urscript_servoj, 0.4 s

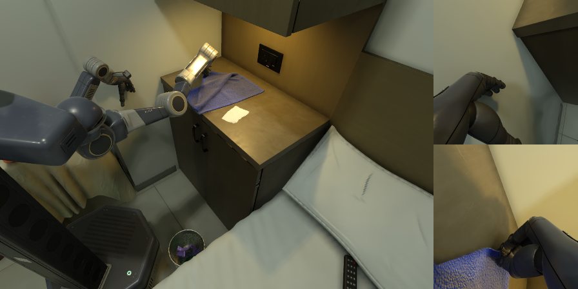R joints 29 83 -27 20 61 -62 -87, 767 -416 820, 45 -28 -85, 62 78 7, 0, tips 14 40 124, 22 53 126, 4 41 122, -13 48 121, -27 49 109. L joints -38 53 -1 81 -22 -103 28, 530 -74 799, 0 0 -100, -100 0 0, 96, tips 15 12 123, 21 -106 124, 4 -106 125, -13 -107 122, -28 -104 102. Torso joints 357. Camera -321 -631 1417, 69 10 -72, 14 -99 0
servoj([0.5117, 1.4477, -0.4740, 0.3538, 1.0618, -1.0752, -1.5235]) # right
rq_move(255) # right
set_thumb([0.014, 0.040, 0.124]) # right
set_index([0.022, 0.053, 0.126]) # right
set_middle([0.004, 0.041, 0.122]) # right
set_ring([-0.013, 0.048, 0.121]) # right
set_little([-0.027, 0.049, 0.109]) # right
servoj([-0.6639, 0.9288, -0.0204, 1.4210, -0.3851, -1.7993, 0.4884]) # left
rq_move(0) # left
set_thumb([0.015, 0.012, 0.123]) # left
set_index([0.021, -0.106, 0.124]) # left
set_middle([0.004, -0.106, 0.125]) # left
set_ring([-0.013, -0.107, 0.122]) # left
set_little([-0.028, -0.104, 0.102]) # left
set_torso([0.357])

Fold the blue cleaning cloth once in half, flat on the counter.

servoj([0.5129, 1.5644, -0.4540, 0.2679, 1.0630, -1.1328, -1.5362]) # right
set_thumb([0.017, 0.061, 0.116]) # right
set_index([0.020, 0.037, 0.120]) # right
set_middle([0.004, 0.042, 0.123]) # right
set_ring([-0.013, 0.048, 0.122]) # right
servoj([-0.6641, 0.9286, -0.0204, 1.4225, -0.3852, -1.8002, 0.4881]) # left
set_little([-0.028, -0.105, 0.102]) # left
